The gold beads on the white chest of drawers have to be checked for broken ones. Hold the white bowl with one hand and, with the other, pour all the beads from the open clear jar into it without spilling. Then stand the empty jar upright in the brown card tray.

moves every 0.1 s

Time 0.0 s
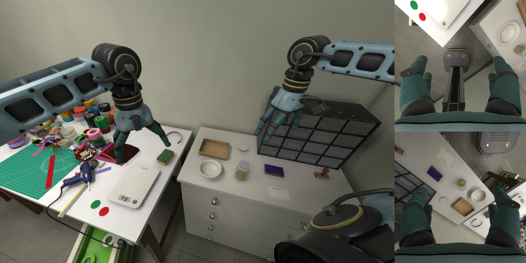C539 R565576346500600500412500452111t519434631i519566631m481566631r481434631e604521280 L462577327500600500588500548112t519566631i519434631m481434631r481566631e421535263

R500499498t500501500i500499500m500499500r500501500 L500499498t500499500i500501500m500501500r500499500
R499501499500501501500t500512500i500488500m500488500r500512500 L500501498t500488500i500512500m500512500r500488500
R498503500498504503500 L500503499500501499500t500488500i500512500m500512500r500488500
R496507503496509507500t500511499i500489499m500489499r500511499 L501507500501502498500t500489500i500511500m500511500r500489500
R494512506494514511500t500511499i500490499m500490499r500510499 L502512502502503496500t500489500i500511500m500511500r500489500
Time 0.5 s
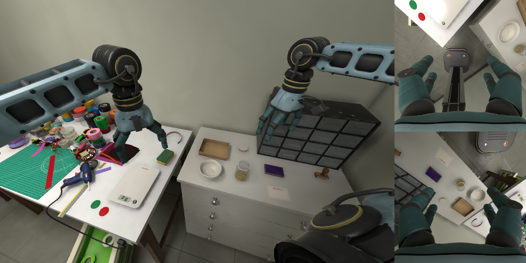C539 R564577347497600498411496455091t519446631i519554631m481554631r481446631e604521281 L462577327501600500588499548092t519554631i519445631m481445631r481555631e421536264

R491519510492520516500t500512500i500489500m500489500r500511500 L503517504502503494500t500489500i500511500m500511500r500489500
R489525513490524520500t500513500i500488500m500488500r500512500 L504522505502504493500t500489500i500511500m500511500r500489500
R486531516489526523500t500512500i500488500m500488500r500512500 L505525506503505492500t500489500i500511500m500511500r500489500
R484536519489527524500t500505500i500489500m500489500r500511500 L505528506503506491500t500491500i500511500m500511500r500489500
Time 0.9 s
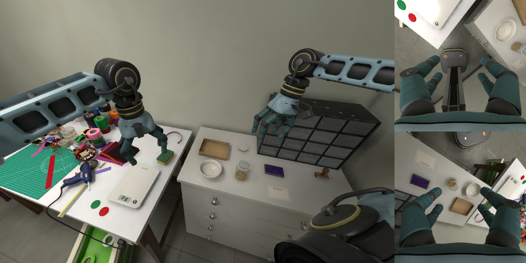C539 R561584351476597491406474479063t519462631i519541631m481541631r481459631e606527286 L464584329508600502590492544066t519540631i519458631m481458631r481542631e418540264

R481542521490526524500t500504500i500495500m500495500r500505500 L506529506503506490500t500496500i500504500m500504500r500496500
R478548524491523523500t500501500i500499500m500499500r500501500 L505530507504506490500t500497500i500505500m500505500r500495500
R474553527494516520500t500509499i500490499m500490499r500510499 L506530507504506490500t500496499i500505499m500505499r500495499
R471558530497508516500t500501500i500498500m500498500r500502500 L506530507504506491500t500488498i500517497m500517497r500483497
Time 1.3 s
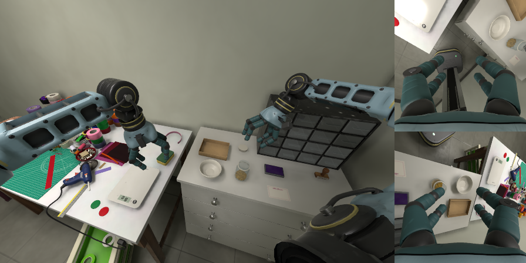C539 R553598359450586490414450507052t519467631i519535631m481535631r481465631e608540293 L466593331519598505591481537053t519534631i519465631m481465631r481535631e415547264

R471559531502497510500t500508499i500487498m500487498r500513498e489599532 L506530507504507491500t500495499i500507499m500507499r500493499
R472559531506488504500t500497500i500502500m500502500r500498500 L506530507504506491500t500503500i500497500m500497500r500503500
R472555529509480498500 L506530507505506491500t500507501
R470550527511473493500 L505529506505506491500i500494501m500494501r500506501
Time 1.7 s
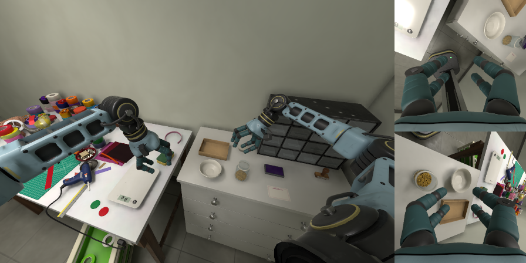C539 R545617369443582488418443499047t519468631i519531631m481531631r481469631e602570303 L469603334529596507591471530047t519532631i519469631m481469631r481531631e414554264

R472541522511470489500 L504526505504505491500
R476532518511470488500 L503523504504504492500
R483523513509475489500 L503517503503503494500
R489515509507481491500 L503512502502503496500
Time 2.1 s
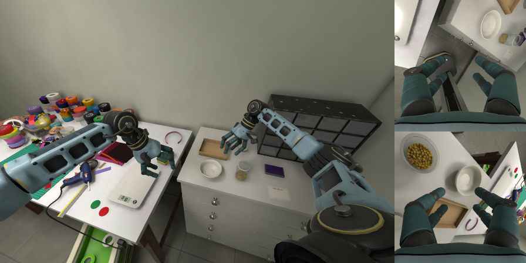C539 R538628375455588482418452470051t519466631i519533631m481533631r481467631e587582313 L470611336537593509589462524052t519534631i519466631m481466631r481534631e413560263

R494508505505488494500 L502507501
R497503502 L502504499501501499500
R498501500502497498500
hold
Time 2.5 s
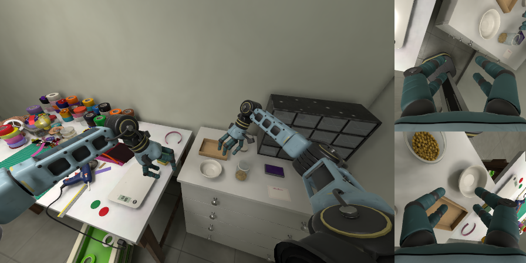C539 R536632377464591480420459457051t519466631i519533631m481533631r481467631e582583315 L471613337539591509589460522052t519534631i519466631m481466631r481534631e414562263

hold
hold
R500499498
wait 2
L499498497
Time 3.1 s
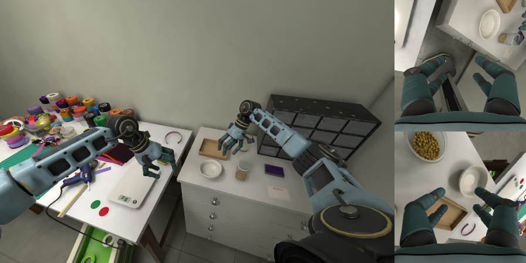C539 R536632377464591481420459456051t519466631i519533631m481533631r481467631e582583315 L471613337539591510589460522052t519534631i519466631m481466631r481534631e413562263

hold
hold
hold
R499500498t500501500i500499500m500499500r500501500
R498505497t500505500i500495500m500495500r500505500
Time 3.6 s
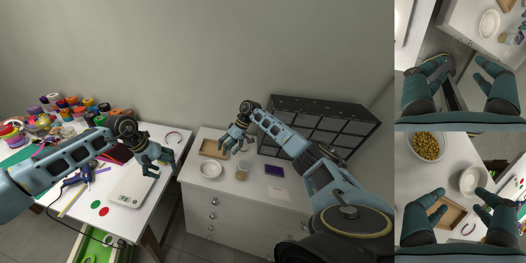C539 R536632377464591481420459456051t519466631i519533631m481533631r481467631e582583315 L471613337539591510589460522052t519534631i519466631m481466631r481534631e413562263

R495511496
R490523494t500505500i500495500m500495500r500505500
R486533492t500504500i500495500m500495500r500505500
R483540490t500504500i500495500m500495500r500505500
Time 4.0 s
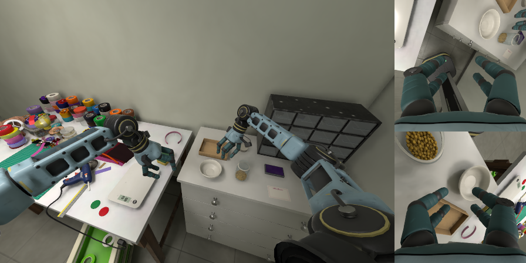C539 R534638376464591481420459456039t519472631i519528631m481528631r481472631e581585315 L471613337539591510589460522052t519534631i519466631m481466631r481534631e413562263

R483541490t500504500i500495500m500495500r500505500
R485536490t500504500i500495500m500495500r500505500
R487530491t500504500i500495500m500495500r500505500
R491522493t500504500i500495500m500495500r500505500
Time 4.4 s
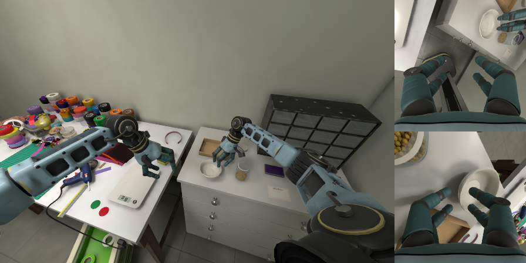C539 R529650373464591480420459456029t519477631i519522631m481522631r481478631e579589314 L471613337539591510589460522052t519534631i519466631m481466631r481534631e413562263

R494515495t500504500i500495500m500495500r500505500
Rt500504500i500495500m500495500r500505500
Rt500504500i500495500m500495500r500505500
R499500498t500504500i500495500m500495500r500505500
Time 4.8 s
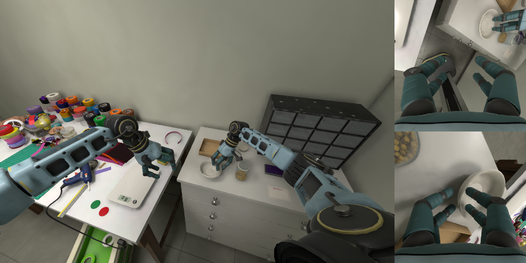C539 R528654372464591481420459456019t519481631i519517631m481517631r481483631e577591313 L471613337539591510589460522052t519534631i519466631m481466631r481534631e413562263

Rt500504500i500495500m500495500r500505500
Rt500504500i500495500m500495500r500505500
Rt500504500i500495500m500495500r500505500
Rt500504500i500495500m500495500r500505500
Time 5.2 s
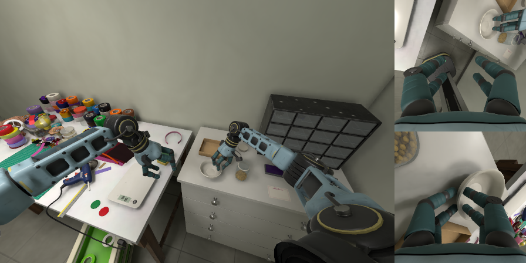C539 R527655372464591481420459456007t519487631i519511631m481511631r481489631e578591313 L471613337539591510589460522052t519534631i519466631m481466631r481534631e413562263

Rt500504500i500495500m500495500r500505500
Rt500504500i500499500m500501500r500499500
Rt500503499i500493497m500493497r500507497
Rt500510495i500481490m500481490r500519490
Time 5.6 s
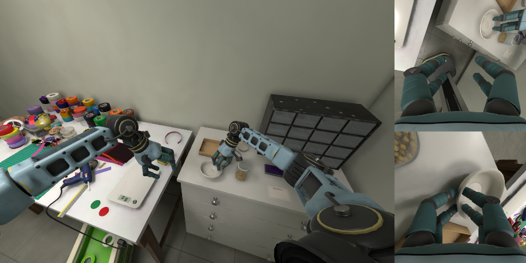C539 R527654372464591481420459456003t519490631i519509631m481509631r481491631e578591313 L471613337539591510589460522052t519534631i519466631m481466631r481534631e413562263

Rt500517490i500471482m500471482r500529482
Rt500518490i500471481m500470481r500529481
Ri500473482m500471481
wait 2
R500498498
R499498497
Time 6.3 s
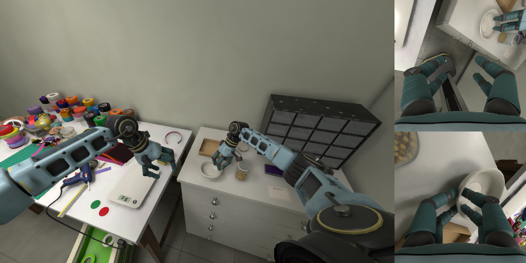C539 R527654372464591481420459456000t519491630i519506630m481508631r481493630e578591313 L471613337539591510589460522052t519534631i519466631m481466631r481534631e413562263

hold
hold
R500498498
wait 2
R500495499 L500500498
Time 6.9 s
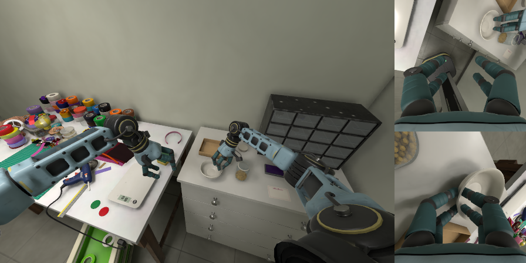C539 R527654372464591481420459456000t519491630i519506630m481508631r481493630e578591313 L471613337539591510589460522052t519534631i519466631m481466631r481534631e413562263

R500491499 L500501498
R499484498 L501503499
R497477495500501500500 L502504499
R492471489500502500500 L503506499
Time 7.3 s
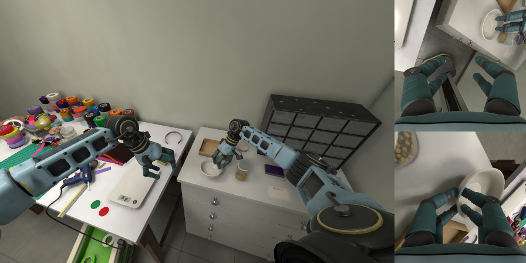C539 R527650372464591481420460456000t519491630i519506630m481508631r481493630e579590313 L471614337539591510589460522052t519534631i519466631m481466631r481534631e414562263

R485469482499504500500 L504508499
R476471472499507500500 L504510500
R468475463499509500500 L504510500
R462479455500512500500 L504510500
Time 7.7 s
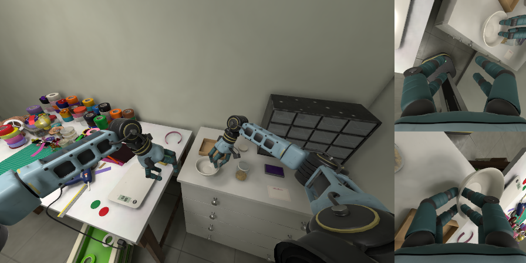C539 R521641365464592483417460462000t519491630i519506630m481508631r481493630e585588311 L473617337539592509589460522052t519534631i519466631m481466631r481534631e415564264

R458483450500513501500 L504510500
R459487451500512501500e507505491 L504509500501500499500
R464490457499510501500 L503507500
R473493468499508501500 L502505499
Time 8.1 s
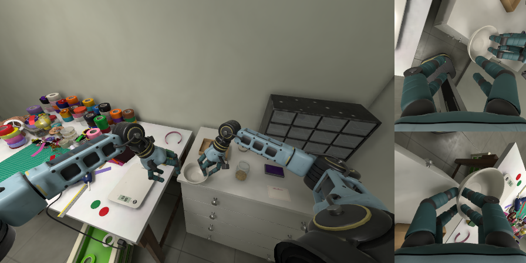C539 R508637351462592489412460473000t519491630i519506630m481508631r481493630e588588308 L474620338540591510589459521052t519534631i519466631m481466631r481534631e416565265

R482495478 L501503499
R489497487499503501500 L501502499500500500500
R494498492
hold
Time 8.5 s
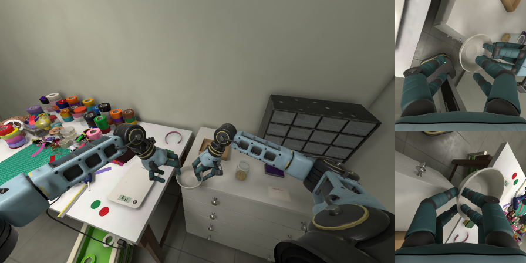C539 R504636346461591490411460477000t519491630i519506630m481508631r481493630e588589308 L474621338540591510589459521052t519534631i519466631m481466631r481534631e417566265

hold
hold
hold
R500499499 L501503498t500495500i500505500m500505500r500495500
L504507499
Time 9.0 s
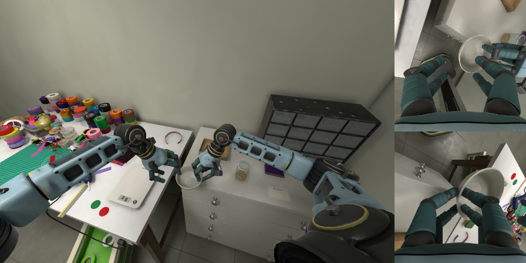C539 R503636345460591490412459478000t519491630i519506630m481508631r481493630e588589307 L474621338540591510589459521052t519534631i519466631m481466631r481534631e417566265

L508515500t500495500i500505500m500505500r500495500
L511521501t500495500i500505500m500505500r500495500
L512525501t500495500i500505500m500505500r500495500
L511524501t500495500i500505500m500505500r500495500
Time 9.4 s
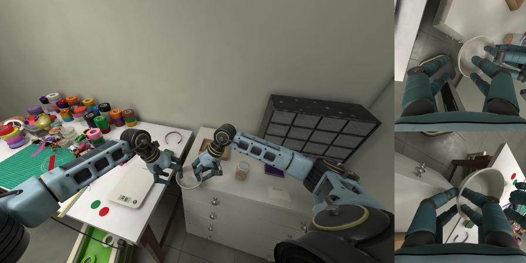C539 R503636345460591490412459478000t519491630i519506630m481508631r481493630e588589307 L478628339540591509589459521037t519526631i519473631m481473631r481527631e420569266

L509521501t500495500i500505500m500505500r500495500
L508518500t500495500i500506500m500506500r500494500
Ri501473482m501471480r501528482 L506514499t500495500i500505500m500505500r500495500
L504509499t500495500i500505500m500505500r500495500
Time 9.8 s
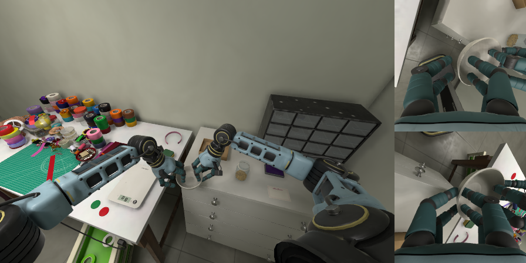C539 R503636345460591490412459478000t519491630i519506630m481507630r481493630e588589307 L480634339540591509589459521025t519520631i519479631m481479631r481521631e423572266

L502505499t500495500i500505500m500505500r500495500
Lt500495500i500505500m500505500r500495500
Lt500495500i500505500m500505500r500495500
Lt500495500i500505500m500505500r500495500
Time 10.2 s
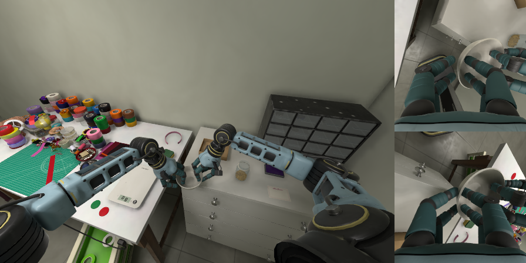C539 R503636345460591490412459478000t519491630i519506630m481507630r481493630e588589307 L481636339540591510589459522013t519514631i519485631m481485631r481515631e424573267

Lt500495500i500505500m500505500r500495500
Lt500495500i500505500m500505500r500495500
Lt500500499i500505500m500505500r500495500
Lt500501500i500505500m500505500r500495500
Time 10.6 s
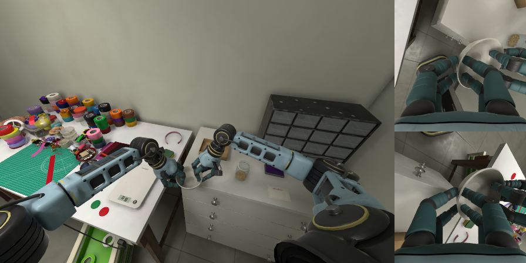C539 R503636345460591490412459478000t519491630i519506630m481507630r481493630e588589307 L481635339540591510589459521004t519511631i519490631m481490631r481510632e424573267

Li500501500m500503500r500499500
Lt500490497i500511495m500511495r500488495
Lt500483492i500522487m500522487r500477487
Lt500481490i500526484m500526483r500473483
Li500526484r500473483
Lt500482490i500527483m500527483r500472482
Rt499509496i501485492m501484491r501515492 Lt500481489i500528481m500528481r500471481
R500498499t500499500i500499500m500499500r500499500
Rt500498500i500502500m500502500r500498500 Lt501481490
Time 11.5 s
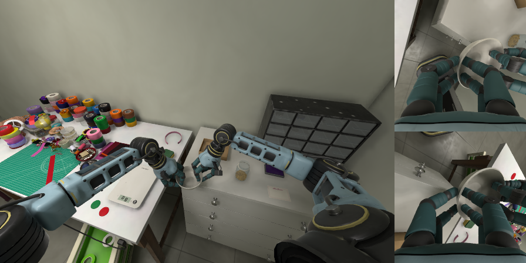C539 R503636345460591489412459478002t519489630i519508631m481509631r481491631e588589307 L481636339540591510589459521000t518508630i519493630m481493630r481508631e424573267

R500497499t500496500i500504500m500504500r500496500
Rt500490500i500513500m500512500r500488500
R500497498t500476501i500527499m500526499r500475500
R500496498t500468501i500534500m500533500r500467500
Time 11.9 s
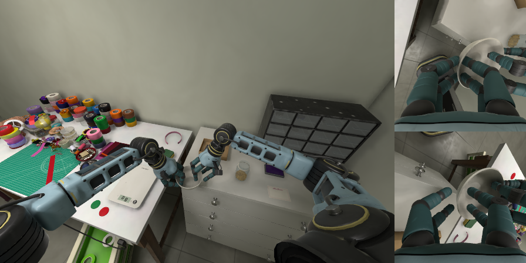C539 R503635345460591490412459478037t519472631i519526631m481526631r481475631e588589308 L481636339540591510589459522000t518508630i519493630m481493630r481508631e424573267

R502494499t500464501i500537500m500537500r500463500
R506487500t500475500i500528500m500528500r500471500
R511476502
R521468503499501501500r500492499
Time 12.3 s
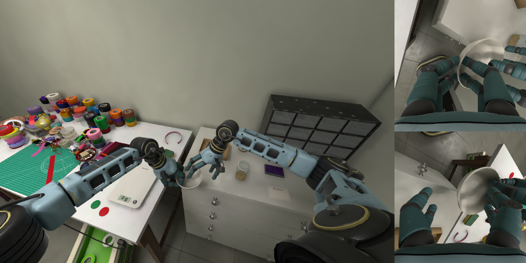C539 R505631346460591490412459478099t519442632i519557631m481557632r481443632e590588308 L481636339540591510589459522000t518508630i519493630m481493630r481508631e424573267

R534464505496502503500
R548470506490507506500
R560482507484513510500
R564494507479520512500
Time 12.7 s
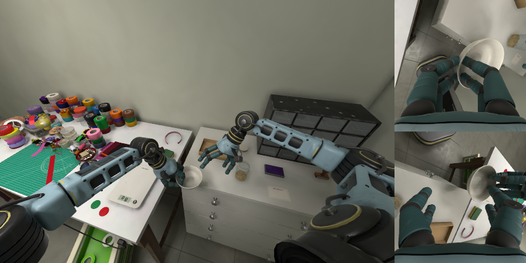C539 R518623347455588485413453487101t519442632i519559631m481559631r481441631e600577304 L481636339540591510589459522000t518508630i519493630m481493630r481508631e424573267

R561501506476526512500
R554503505475530510500
R546503504475533508500
R541503504475535507500
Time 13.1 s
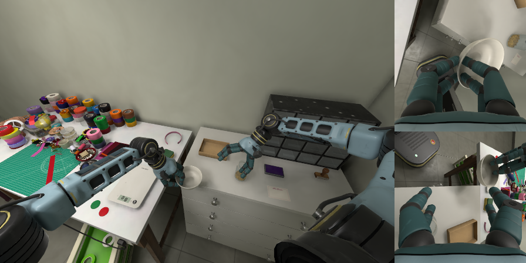C539 R536624349439576478422444527101t519442631i519559631m481559631r481441631e606556299 L481635339540591510589459522000t518508630i519493630m481493630r481508631e424573267

R538503504476537507500
R536503503476537508500
R535503502477538509500
R532503501478537509500
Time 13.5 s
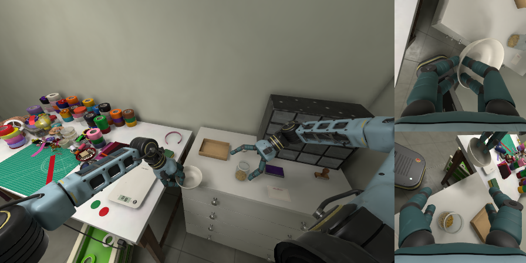C539 R549625351424564489451453573101t519442631i519559631m481559631r481441631e607545297 L481636339540591510589459522000t518508630i519493630m481493630r481508631e424573267

R530503500478538510500
R528503500479537510500
R526503499480538511500
R525503500481538512500
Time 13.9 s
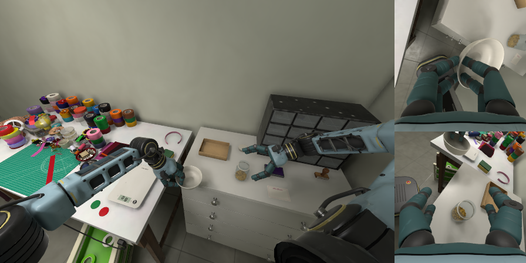C539 R556626352417555506486468594101t519442631i519559631m481559631r481441631e607541294 L481636339540591510589459522000t518508630i519493630m481493630r481508631e424573267

R525503499482538514500
R524503499483537515500
R522502499485536515500
R518502499487532513500
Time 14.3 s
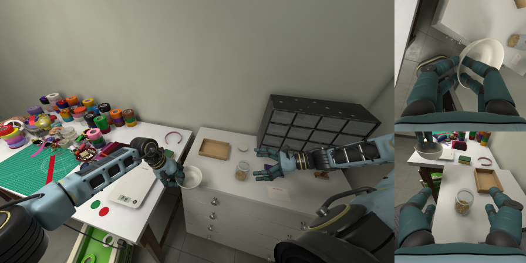C539 R564627352417545531529488595101t519442631i519559631m481559631r481441631e608539291 L481636339540591510589459522000t518508630i519493630m481493630r481508631e424573267

R514501499491525510500
R509501499494516506500
R505500499497509504500
hold
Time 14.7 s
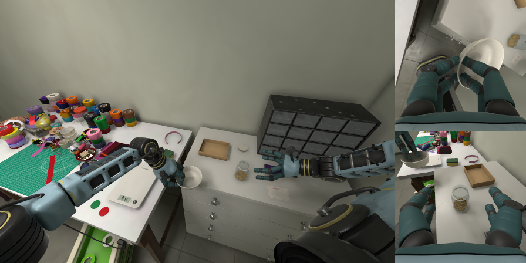C539 R568627353422541546551500586101t519442631i519559631m481559631r481441631e609538289 L481636339540591510589459522000t518508630i519493630m481493630r481508631e424573267

hold
hold
Li499527482r499471480
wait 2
R496505500t500504500i500495500m500496500r500505500
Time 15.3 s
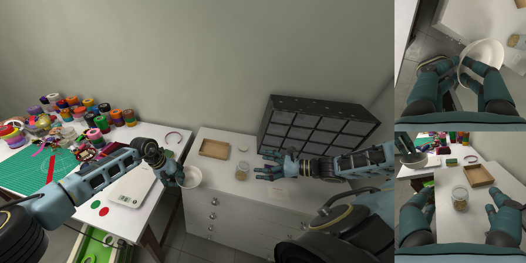C539 R568627353422541547552501586101t519442631i519559631m481559631r481441631e609538289 L481636339540591510589459522000t518508630i519493630m481493630r481508631e424573267

R492513502
R486526506t500504500m500496500r500505500
R481537510500501500500t500504500i500496500m500496500r500505500
R477543512i500496500m500496500r500505500
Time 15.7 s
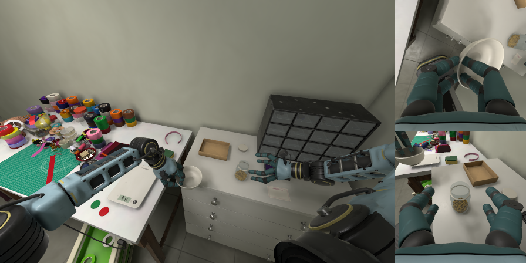C539 R565634355421541547551501586090t519447632i519554631m481554632r481447631e610545291 L481635340540591510589459522000t518508630i519493630m481493630r481508631e424573267

R476544512501501499500t500504500i500496500m500496500r500505500
R477538511501501499500t500504500i500496500m500496500r500505500
R480530509i500496500m500496500r500505500
R485520507t500504500i500496500m500496500r500505500
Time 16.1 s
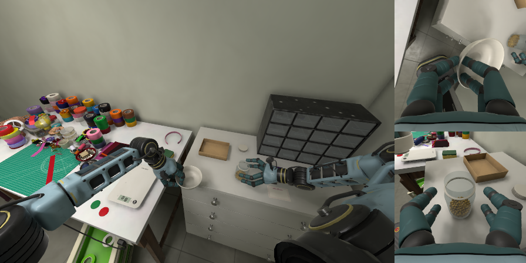C539 R558647359422541548552500585081t519451632i519549631m481550631r481453631e609558295 L481636339540591510589459522000t518508630i519493630m481493630r481508631e424573267

R490513504t500504500i500496500m500496500r500505500
R494506502t500504500i500496500m500496500r500505500
R497502500t500504500i500495500m500496500r500505500
Rt500504500m500496500r500505500
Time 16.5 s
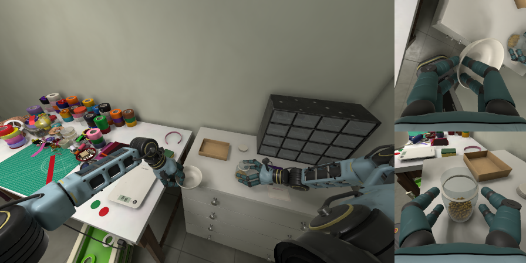C539 R555651361422541548552500585072t519456631i519544631m481546631r481458631e608562296 L481636339540591510589459522000t518508630i519493630m481493630r481508631e424573267

Rt500504500i500495500m500496500r500505500 Li499528482m499528482r499471481
Rt500504500i500495500m500496500r500505500
Rt500504500i500495500m500496500r500505500
Rt500504500i500495500m500496500r500505500
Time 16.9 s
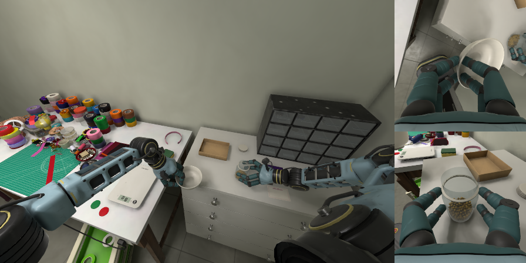C539 R555651361422541548552500585062t519461631i519539631m481541631r481463631e608562296 L481636339540591510589459522000t518508630i519493630m481493631r481508631e424573267

Rt500505500i500495500m500496500r500505500
Rt500505500i500495500m500496500r500505500
Rt500505500i500500499m500495500r500499500
Rt500500499i500501500r500499500
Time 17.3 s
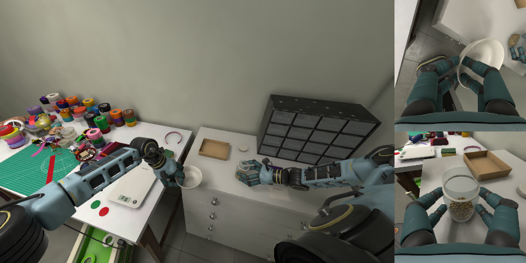C539 R555651361422541548552500585055t519466632i519538631m481538631r481465631e608562296 L481636339540591510589459522000t518508630i519493630m481493631r481508631e424573267

Rt500507498i500487498m500488498r500513498
Rt500516496i500473494m500476495r500527493
Rt500523494i500465490m500466490r500536488
hold
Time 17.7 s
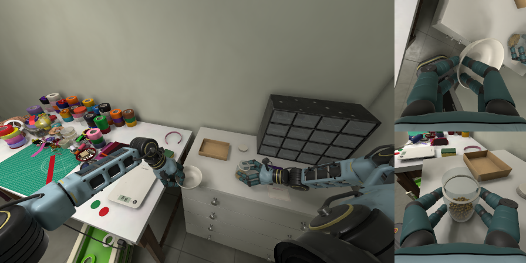C539 R555651361422541548552500585051t519468630i519535631m481536631r481468631e608562296 L481636339540591510589459522000t518508630i519493630m481493631r481508631e424573267

hold
R499496499i500466490 L500499498500498500500
R499492499 L500499497500496500500
R497484498501499499500 L501499495500492500500
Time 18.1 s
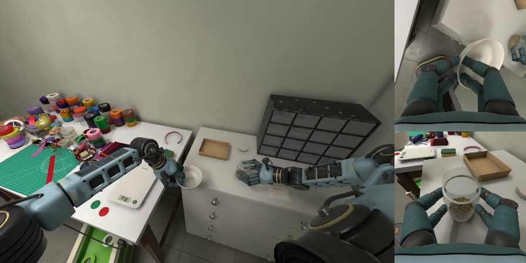C539 R555649361422541548552500585051t519468630i519535631m481536631r481468631e608562295 L481636339539591510588459524000t518508630i519493630m481493631r481508631e423573266

R493477498503498497500 L502499493500488500500
R486470498506496493500 L503499491500483500500
R478465498509494490500 L504499490500479500500
R469462498513492485500 L504499489500477500500
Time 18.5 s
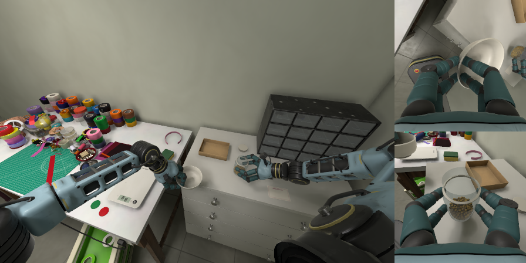C539 R552642361423543547549492587051t519468630i519535631m481536631r481468631e609554294 L482636338537591516584460537000t518508630i519493630m481493631r481508631e419572265

R461461498516490482500 L505499489500476499500i499527483m499528482r499471481
R455461497519488479500 L504499490500478499500i499527483m499528482r499471481
R452462496520487477500 L504499491500481500500i499528482m499528481r499471480
R451466496521486476500 L503499493500486500500i499528482m499528482r499471480
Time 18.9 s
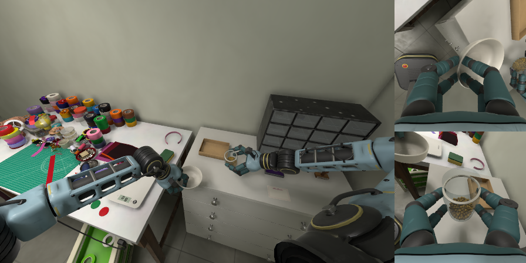C539 R537629361429552548532463587051t519468630i519535631m481536631r481468631e610547291 L483635335531591526570459558000t518508630i519493630m481493630r481508631e416570264

R450472496521486476500 L502499495500490500500
R449479495521485476500 Li499528483m499528482r499471481
R449485496522486476500 Li499527483m499528482r499471481
R449491496522486476500 Li499528482m499528482r499471480
